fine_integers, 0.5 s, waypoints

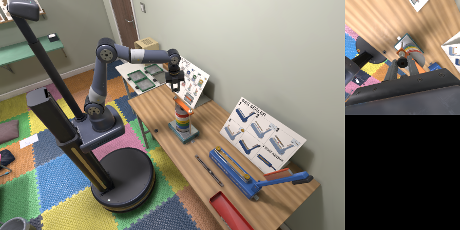R 526 -190 338, 1 0 -100, 89 -46 1, 28. Base. Camera 47 -959 1051, 34 60 -72, 83 -55 -6
52581,-18998,33777,26807,16296,118,2757,0,0,0

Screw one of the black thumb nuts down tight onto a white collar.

52167,-19277,33897,26804,16363,-21,1716,14,-14,0
